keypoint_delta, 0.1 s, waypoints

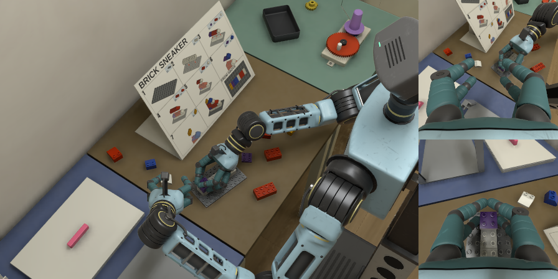R -46 1386 781, -65 57 -51, -63 -1 78, 0, tips 19 -8 130, 19 6 130, -19 22 131, -19 -22 131. L -119 1237 690, 8 57 82, 100 -1 -9, 44, tips 19 30 131, 19 -30 131, -19 -31 131, -19 30 131. Base. Camera 1446, -2 83 56, 100 2 0

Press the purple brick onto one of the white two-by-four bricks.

R499500500525501471479501529t500480501i500521500m500504500r500495500 L499500501504501498495501499t500500500i500499500m500499500r500500500 B501501500
